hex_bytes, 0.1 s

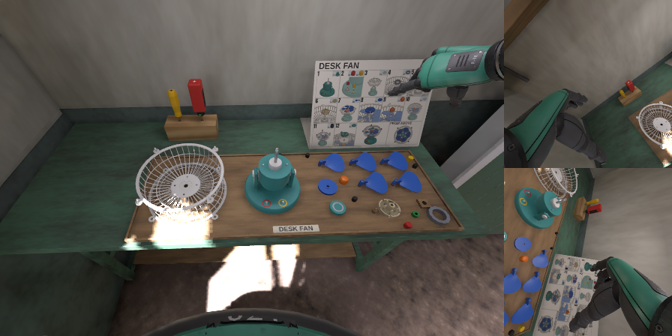R 366 267 420, 32 80 50, -87 5 48, 72, tips 15 -12 123, 15 105 124, 6 43 75, -10 40 67, -22 39 60. L -391 -61 372, 0 100 1, 0 1 -100, 96, tips 15 12 123, 21 -106 124, 4 -106 125, -13 -107 122, -28 -104 102. Base. Head 0 49. Camera 1426, 0 77 64, 100 0 0

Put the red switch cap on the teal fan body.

8B771484383296C8EE403800800800800800800800800800800800800800800800800800800800800800000800800800800800800800800800800800800800800800800800800800800
